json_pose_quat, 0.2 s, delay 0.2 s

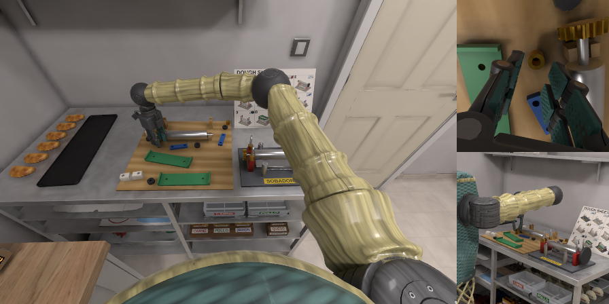R 851 72 919, -1 0 -100, 67 -74 -1, 33. Base. Head -19 45. Camera 127 -27 1498, 66 -23 -71, -32 -95 0
{"arm": {"position": [0.851, 0.072, 0.919], "rotation": [0.002, -0.933, -0.360, 0.002], "gripper": 0.033}, "base": [0.000, 0.000, 0.000], "head": [-0.330, 0.791]}

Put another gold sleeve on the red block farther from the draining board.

{"arm": {"position": [0.851, 0.072, 0.895], "rotation": [-0.002, -0.932, -0.363, -0.002], "gripper": 0.011}}
